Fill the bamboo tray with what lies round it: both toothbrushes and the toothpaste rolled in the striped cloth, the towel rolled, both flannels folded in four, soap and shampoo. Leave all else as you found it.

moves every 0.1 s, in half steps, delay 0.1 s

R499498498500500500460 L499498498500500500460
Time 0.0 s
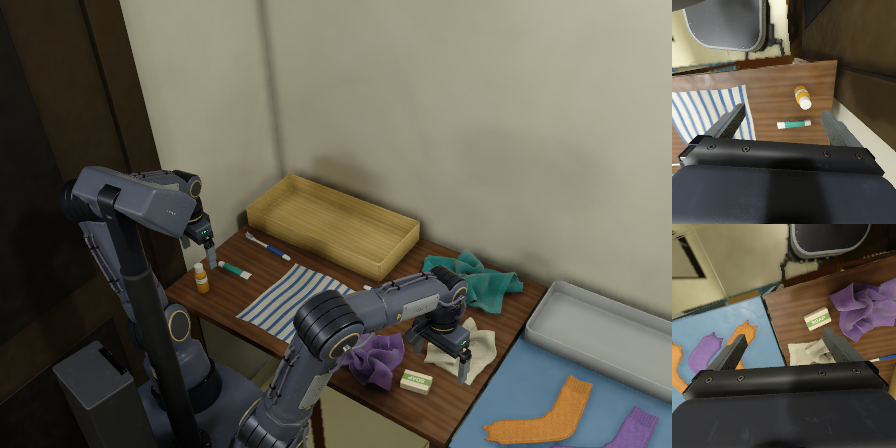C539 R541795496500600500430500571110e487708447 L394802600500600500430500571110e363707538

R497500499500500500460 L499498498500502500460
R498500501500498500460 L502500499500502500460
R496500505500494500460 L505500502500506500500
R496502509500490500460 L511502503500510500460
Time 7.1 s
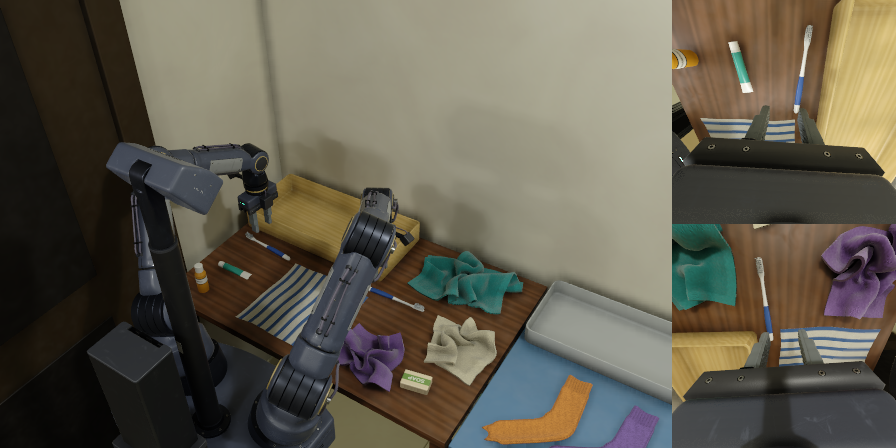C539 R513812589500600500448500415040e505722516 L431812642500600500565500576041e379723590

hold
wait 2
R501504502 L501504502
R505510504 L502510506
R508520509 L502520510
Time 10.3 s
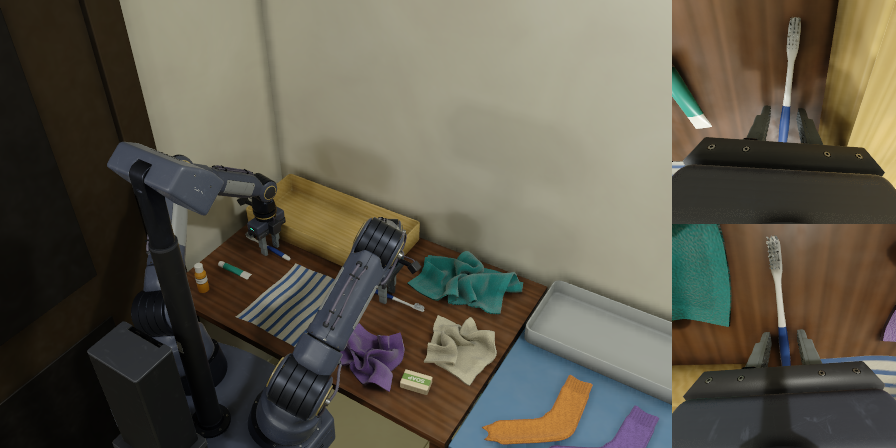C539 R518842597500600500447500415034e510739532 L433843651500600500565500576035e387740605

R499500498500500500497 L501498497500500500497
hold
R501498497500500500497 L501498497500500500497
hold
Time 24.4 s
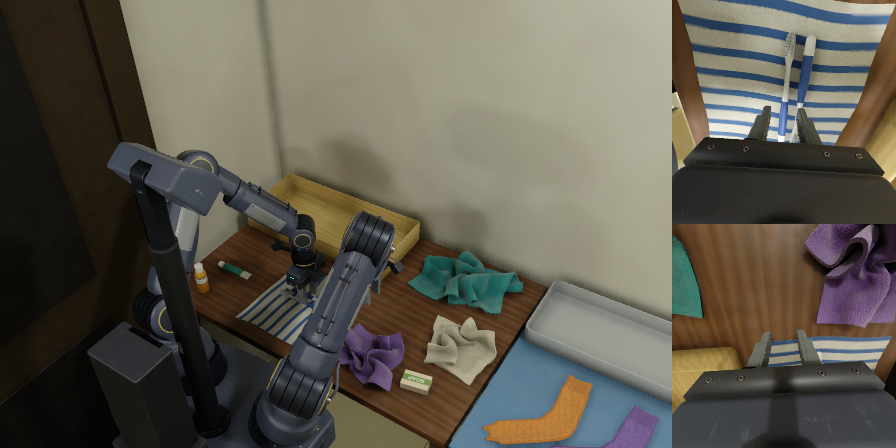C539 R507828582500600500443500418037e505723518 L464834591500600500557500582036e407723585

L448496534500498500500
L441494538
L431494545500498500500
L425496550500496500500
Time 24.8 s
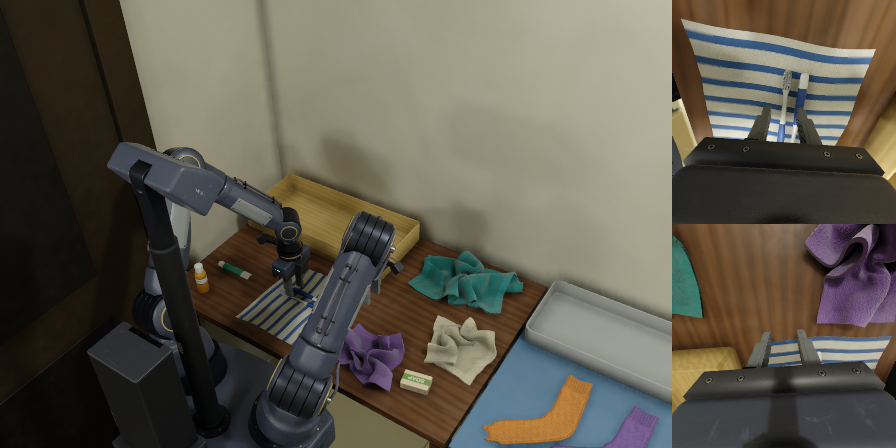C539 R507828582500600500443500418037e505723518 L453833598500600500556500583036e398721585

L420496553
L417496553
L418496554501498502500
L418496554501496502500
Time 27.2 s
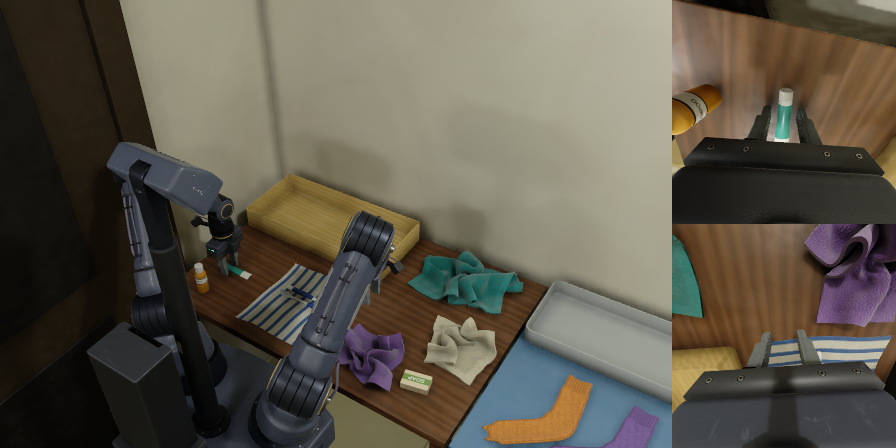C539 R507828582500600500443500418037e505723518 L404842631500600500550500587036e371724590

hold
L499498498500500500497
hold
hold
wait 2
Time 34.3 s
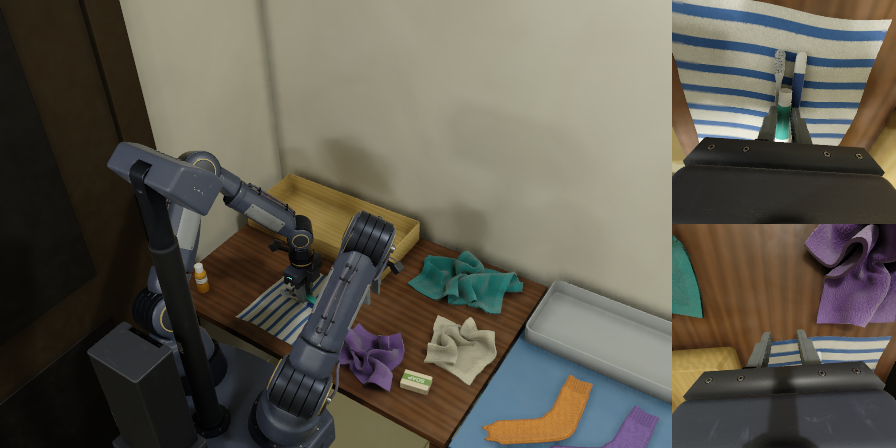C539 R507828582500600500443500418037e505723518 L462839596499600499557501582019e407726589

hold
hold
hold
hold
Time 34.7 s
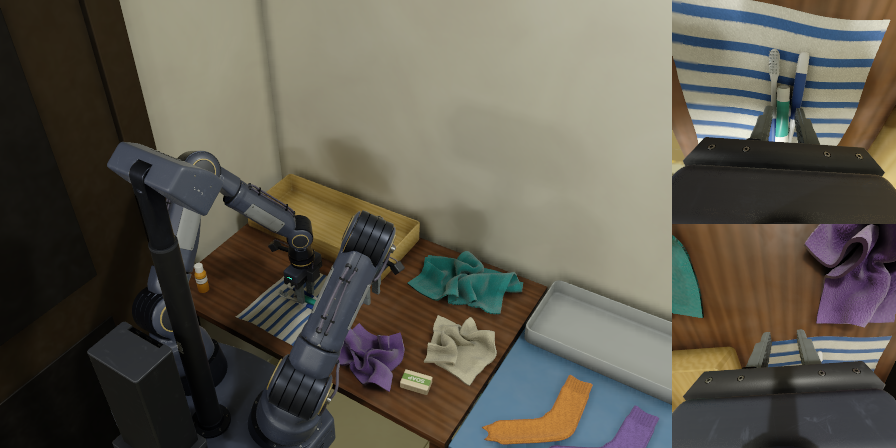C539 R507828582500600500443500418037e505723518 L462839596500600500557500582032e407726588

hold
hold
L499490498
R498500501 L499482498
R495500503 L498472501
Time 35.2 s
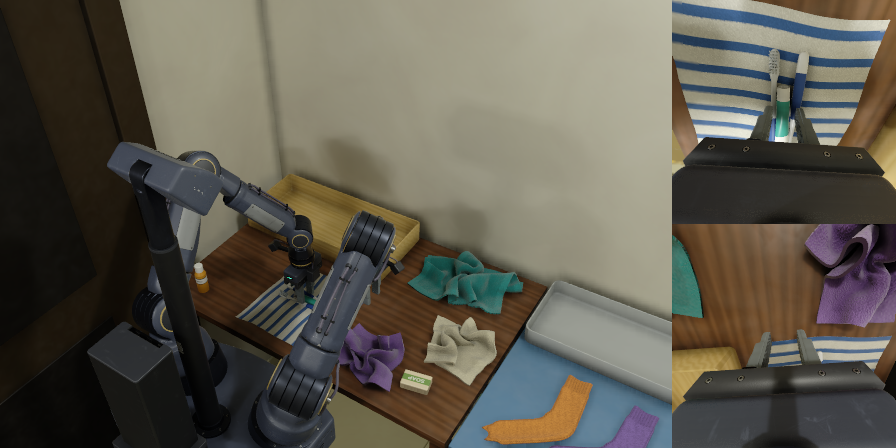C539 R507828582500600500443500418037e505723518 L462839596500600500557500582032e406725588

R495500506 L497466502
R493500507 L497468502
R491502508 L498476504
R491502511 L498488511
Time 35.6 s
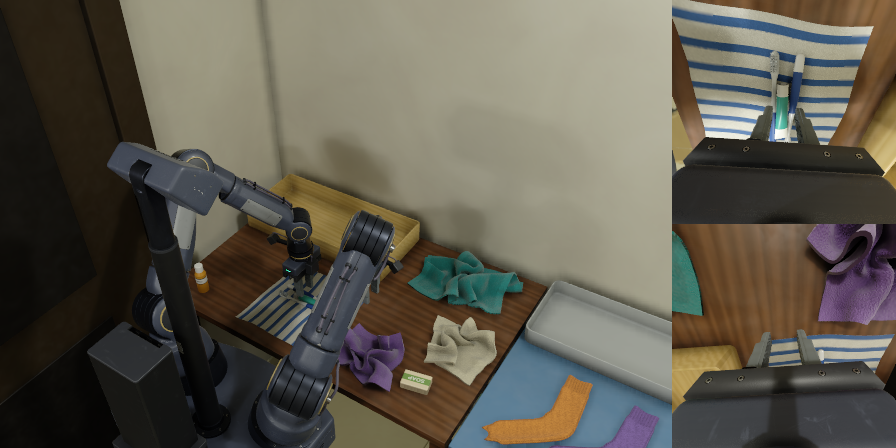C539 R506828583500600500443500418037e505724519 L462833596500600500557500582032e403723587

R491502511500500500496 L498496518
R486504515 L498502526
R481506518 L498504536
R477508523 L498504543501500497500
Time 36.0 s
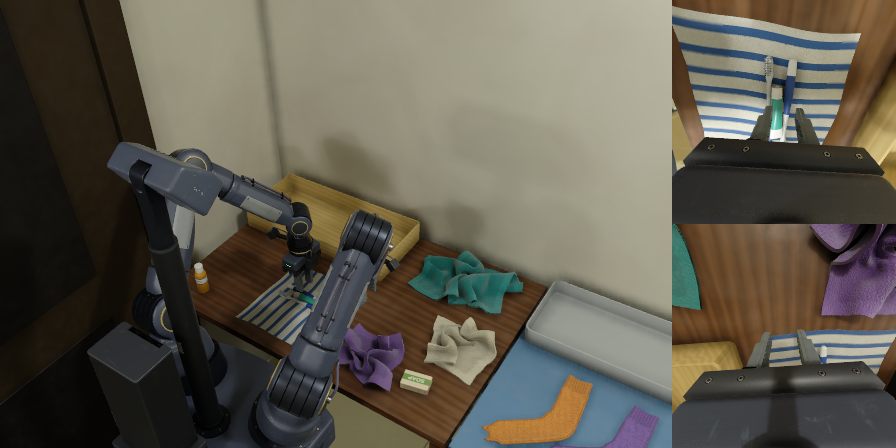C539 R504829586500600500443500418037e504725522 L462831600500600500557500582032e402723588

R475510527 L499506547
R470514531 L498508550
R468514532 L498510550
R469516529 L498508546
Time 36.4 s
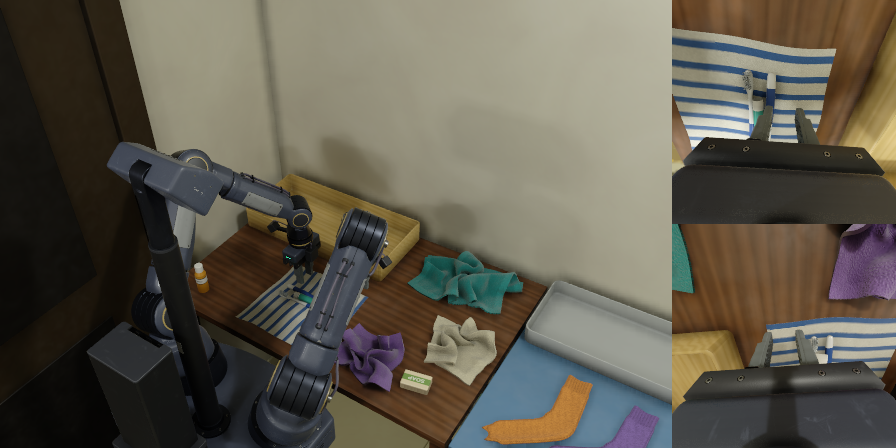C539 R499832592500600500443500418033e502728527 L461833610501600500557499582032e401727591

R472516527 L499508540
R478516520 L498510533
R483516514 L499512523
R488518508 L499514513
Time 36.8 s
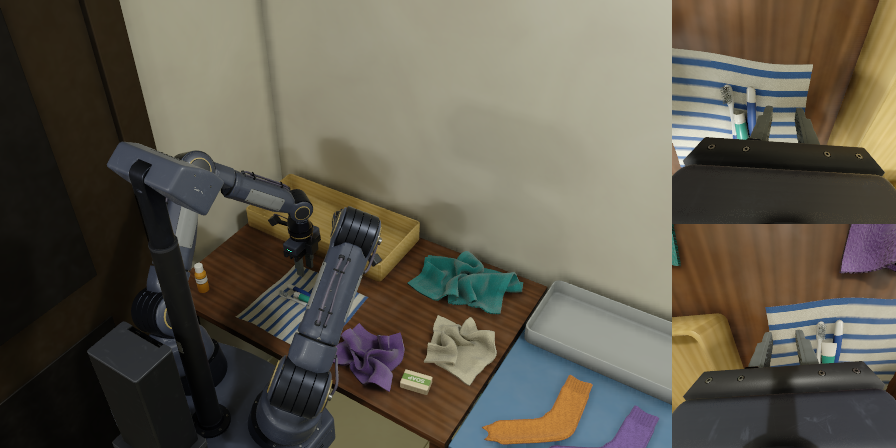C539 R493835598500600500443500418033e499732533 L461835619501600500557500582032e402730595

R493518505 L500516507
R495520503 L499520506
R497518502 L499522503
R497516499 L498518501
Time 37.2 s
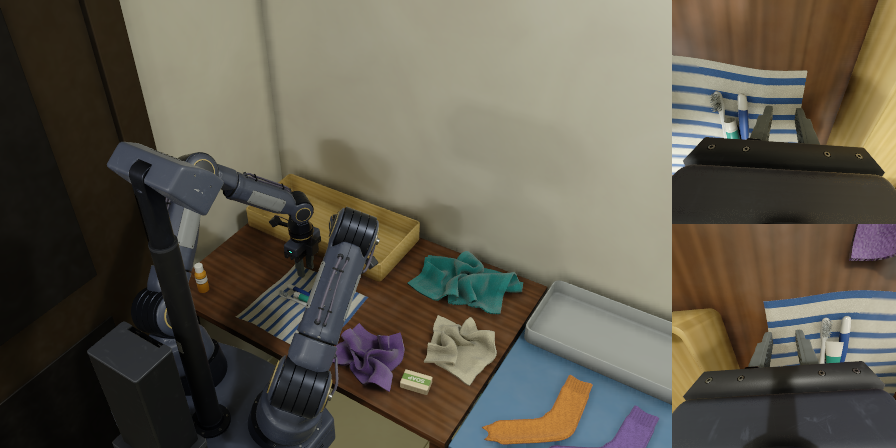C539 R492839599500600500443500418033e498734536 L461839622501600500557500582032e403733597

R497510499 L500512500
R499504498 L500506500
hold
L499498498
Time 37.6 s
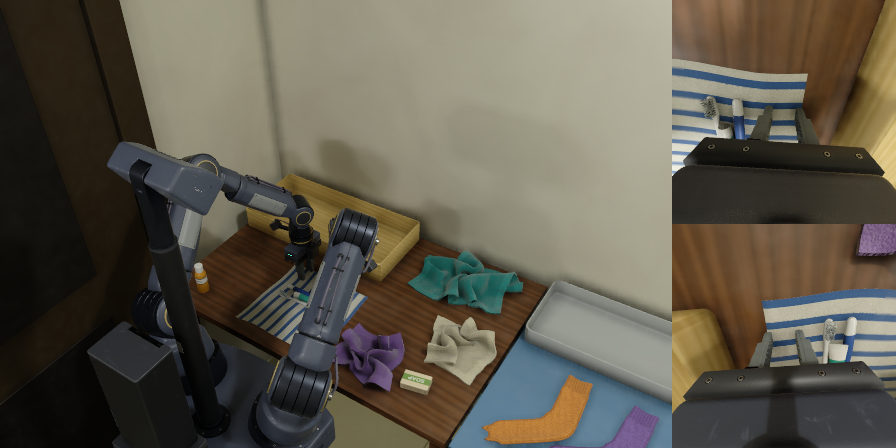C539 R491842600500600500443500418033e498735538 L461842622501600500557499582032e404734598

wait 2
R499502498 L501500497
R499504498 L501504497
R499504498 L499506498
R499504498 L499506498
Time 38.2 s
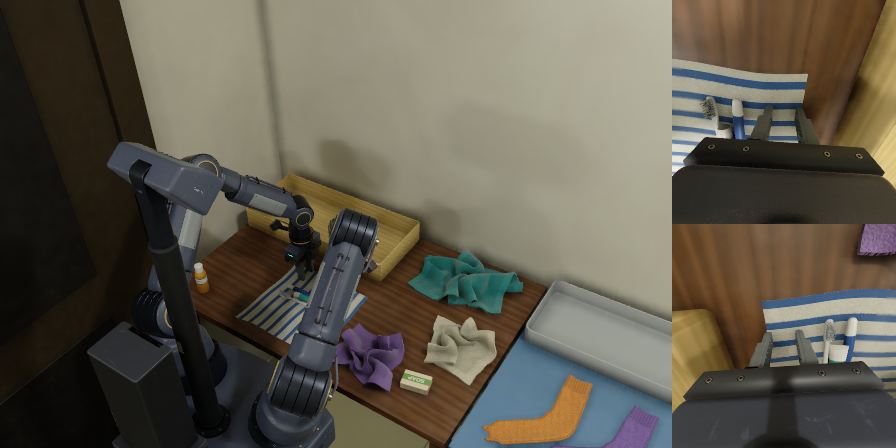C539 R491843600500600500443500418033e498736538 L461842622501600500557499582032e404735598

R499506498
R501506497500500500492 L499506498500500500492
hold
L499504498
R499504498
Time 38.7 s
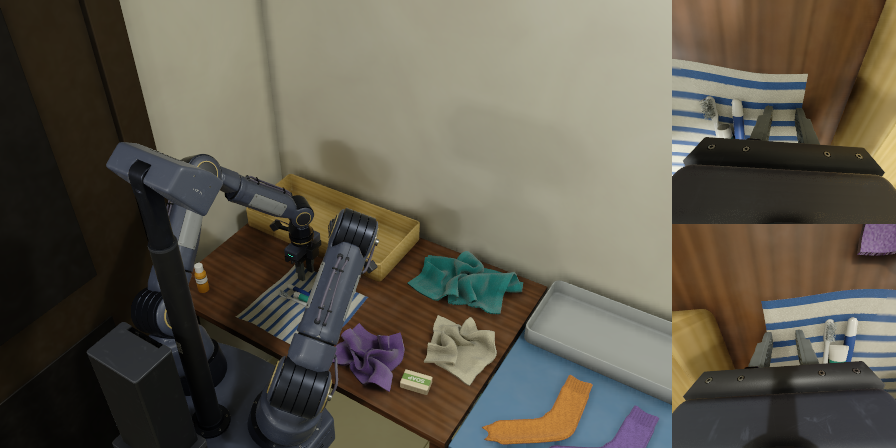C539 R491843600500600500443500418033e498736538 L461842622501600500557499582032e404735598

hold
hold
R501504497500500500492 L499504498500500500493
hold
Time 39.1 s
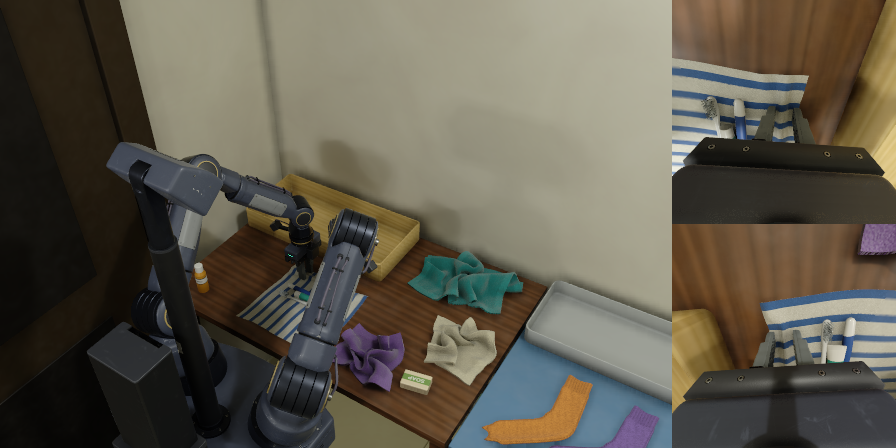C539 R491843600500600500443500418018e497736538 L461842622501600500557499582018e404735598

hold
hold
R501504497498500501493 L499504498500500500493
hold
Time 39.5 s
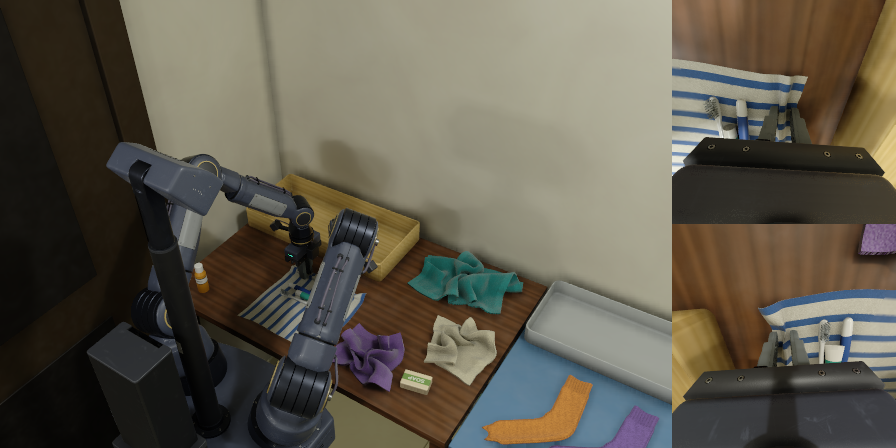C539 R491843600500600500443500418011e498736538 L461842622501600500557499582011e404735598

R501504497500500500500
hold
R501506497500500500497 L498506497500500500496
hold
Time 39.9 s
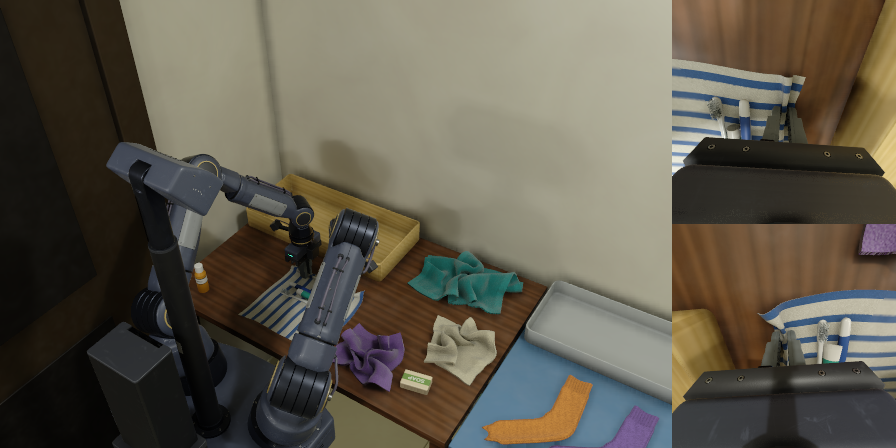C539 R491842600500600500443500418005e498736538 L461842622501600500557499582007e404735598

R499504496500500500497 L498504497500500500497
hold
hold
R501506497
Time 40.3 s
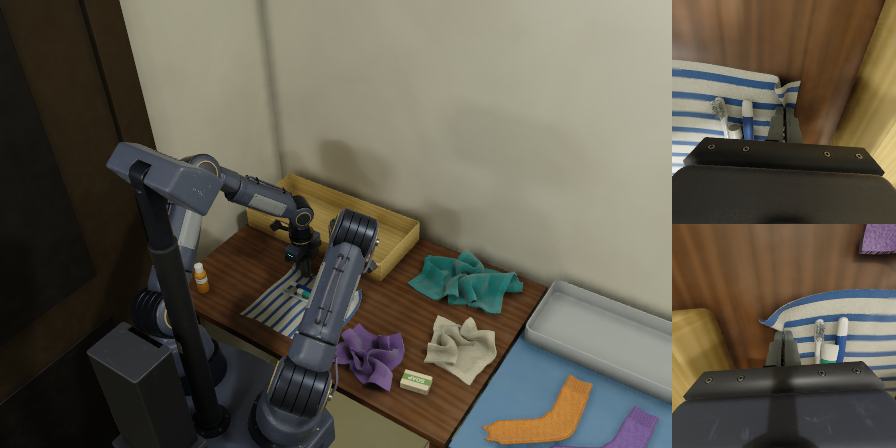C539 R491842600500600501443501418002e498736538 L461842622501600500557499582002e404734598

L497506499499500503497
L497504499
hold
hold
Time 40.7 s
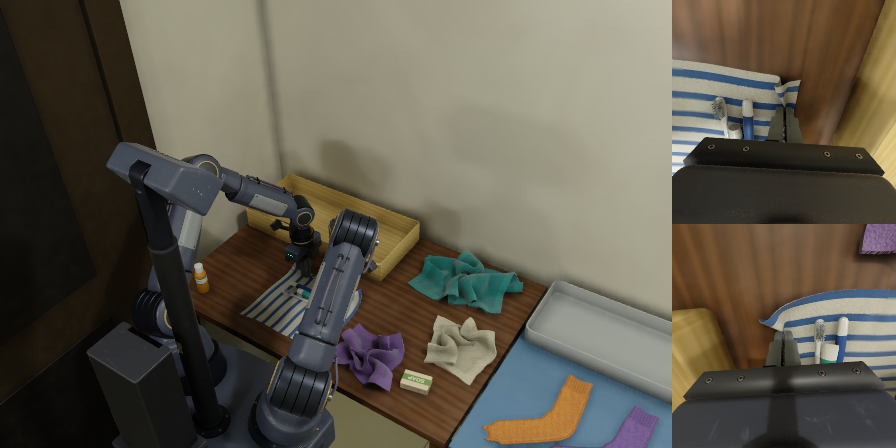C539 R491842600500600501443500418002e498736538 L461842622501600500557500582002e404735598

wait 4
R501504494
R501500494 L496500498502500499500
R498494494499500498500 L495494496
R496484491501500497500 L493486493503498498500
R496476488502500496500 L492478491504498499500
R495474486505500497500 L491476487506500498500
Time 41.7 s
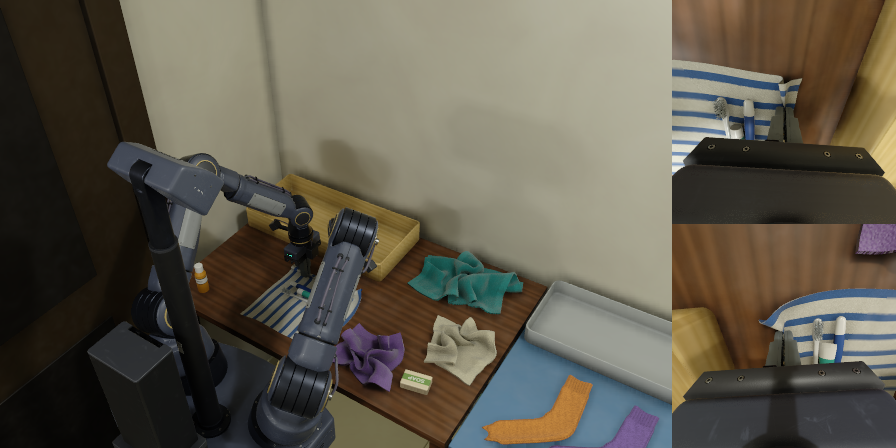C539 R491841600500600501443501418002e497735537 L461841622502600501557498582002e403733597

R495478489505500497500 L492478488506500498500
R494482487505500494500 L489482488507500495500
R493484486505500494500 L488484486507500495500
R490486482508500494500 L487486485508500494500
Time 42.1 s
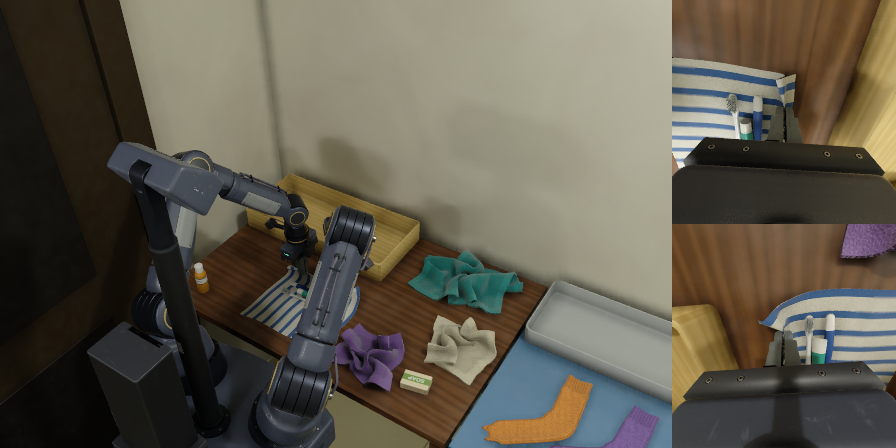C539 R489837597503600504443505418002e495730533 L459837619504600505556494582002e400729594

R491486480510500493500 L489486484509500496500
R488488479510500493500 L487488482511500495500
R489490481509500492500 L486490480510500493500
R488494479510500493500 L486494480510500493500
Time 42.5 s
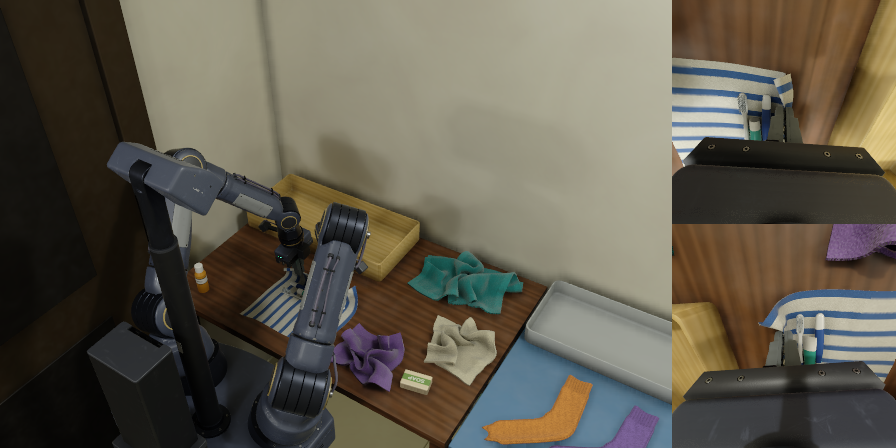C539 R487834594507599511444513418002e492724529 L457834616508599511556486582002e397724589

R488494479510500493500 L487494482510500493500
R490498478508500494500 L487498482511500495500
R489502481508500494500 L486500483509500496500
R489506481507500493500 L485506481508500494500
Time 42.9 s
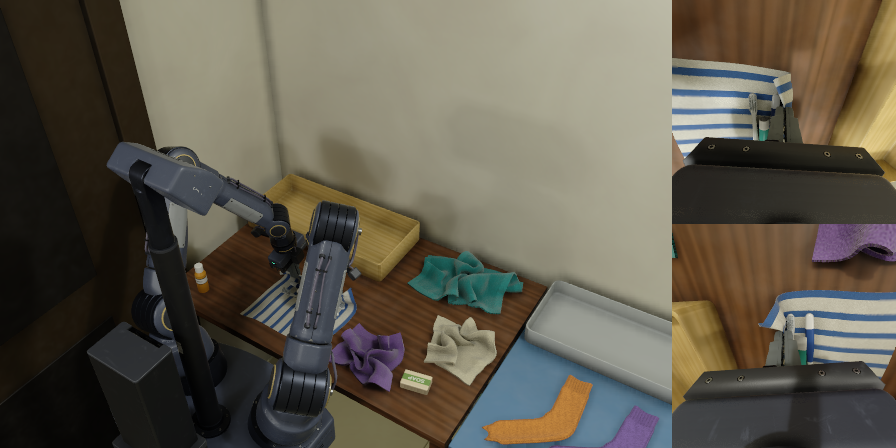C539 R484833590512598517445521419002e488720526 L454833612513598518555478580002e396720584

R488506479507500493500 L486506480508500494500
R488508479507500493500 L486508480508500494500
R490508478508500494500 L486508480509498496500
R490508482507500495500 L486508483507498495500
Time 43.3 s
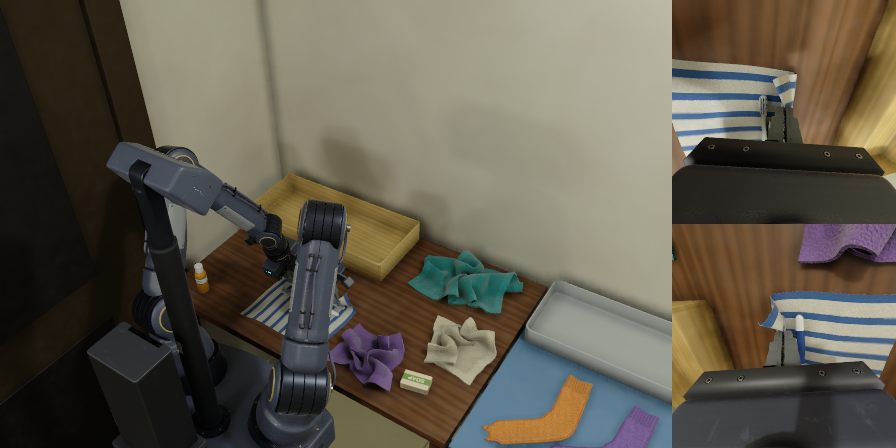C539 R482835587516596523446528421002e481718524 L452835609517596523554471579002e396717580

R491508484507500495500 L490508485507500495500
R494506487 L492506488
R496504491503502498500 L494504492504500499500
hold
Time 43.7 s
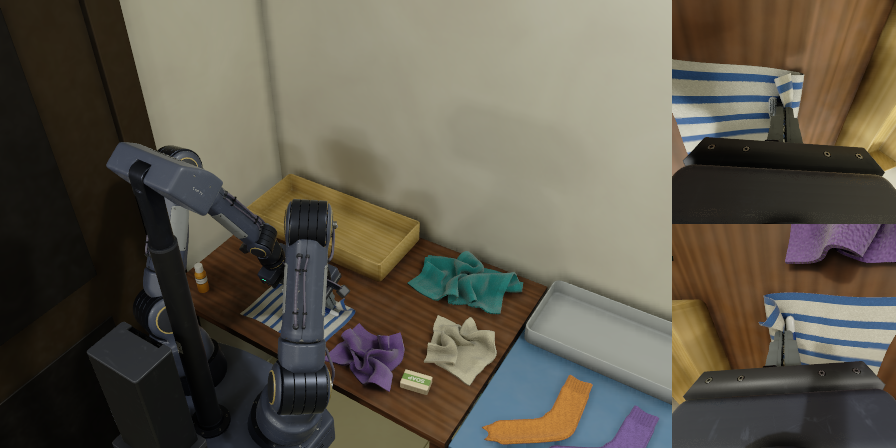C539 R480836584519594527447533422002e475716524 L450837606519594527553466578002e399715576

R499500496
L499498498500500500500
hold
hold
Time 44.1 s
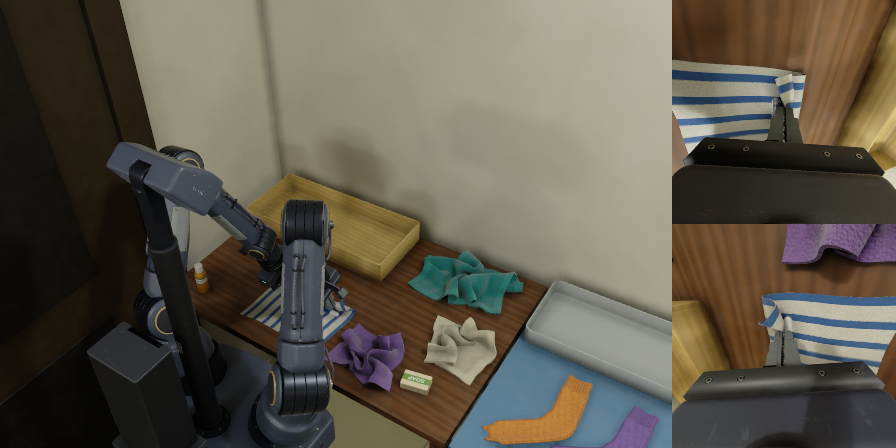C539 R480837584519594528446534423002e474716524 L450837605519594528553466578002e400715575

R499500496 L498500497
R497502492501500497500 L495500493502500499500
R495502489 L493500490
R493504486503500498500 L490500485504500499500
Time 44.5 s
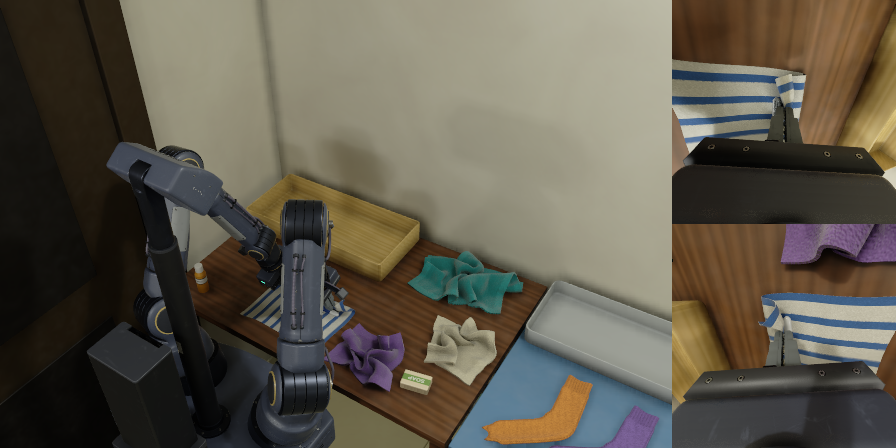C539 R479837583519594528447534423002e473716524 L449837605520594528553465578002e400714575

R493504486503500498500 L490502485
R493504483 L490502485504500499500
R494502487501500497500 L493502490
R496502491502500499522 L494502492502500499522
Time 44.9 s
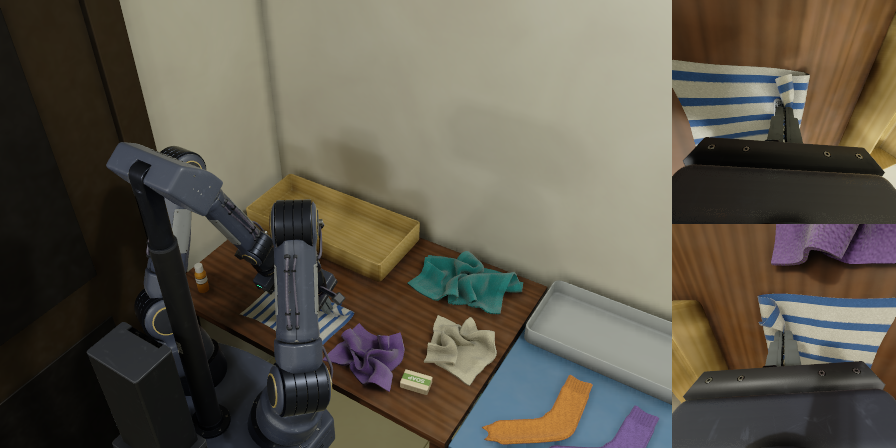C539 R478838581521593530447536423002e468716523 L447837602521593530553463577002e402713571

R497500495502500499500 L497500495
hold
hold
hold
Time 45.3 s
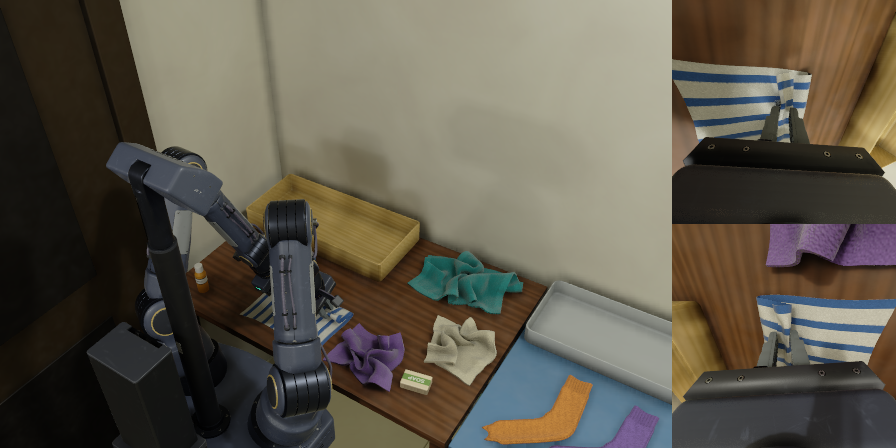C539 R477838580521593530447537423024e466715523 L447837601521593531552462576022e403712570

hold
hold
hold
hold
